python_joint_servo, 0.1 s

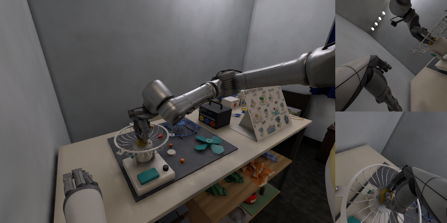R joints 66 31 -76 108 34 -97 105, 637 -19 163, 0 1 -100, 96 -29 -1, 28, tips 15 29 133, 25 71 135, 6 73 135, -11 45 65. L joints -15 18 -15 125 -14 -18 14, 543 257 157, 81 -3 -59, -56 28 -78, 104, tips 9 10 133, 25 -112 135, 7 -113 135, -11 -113 131. Torso joints 761. Base. Camera 210 315 507, 60 -69 -39, -76 -65 -1
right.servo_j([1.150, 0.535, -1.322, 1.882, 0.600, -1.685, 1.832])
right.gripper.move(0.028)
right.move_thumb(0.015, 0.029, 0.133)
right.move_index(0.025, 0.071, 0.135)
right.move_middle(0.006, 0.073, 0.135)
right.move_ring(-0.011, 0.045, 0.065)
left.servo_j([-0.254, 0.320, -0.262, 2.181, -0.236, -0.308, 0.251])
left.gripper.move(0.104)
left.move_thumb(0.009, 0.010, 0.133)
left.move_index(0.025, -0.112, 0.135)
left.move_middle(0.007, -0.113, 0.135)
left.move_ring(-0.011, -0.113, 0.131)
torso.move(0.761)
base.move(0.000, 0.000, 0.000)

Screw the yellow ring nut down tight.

right.servo_j([1.148, 0.423, -1.297, 1.774, 0.655, -1.905, 2.096])
right.gripper.move(0.012)
right.move_thumb(0.016, 0.042, 0.130)
right.move_index(0.025, 0.066, 0.133)
right.move_middle(0.006, 0.068, 0.133)
right.move_ring(-0.011, 0.046, 0.063)
left.servo_j([-0.251, 0.321, -0.262, 2.179, -0.234, -0.310, 0.252])
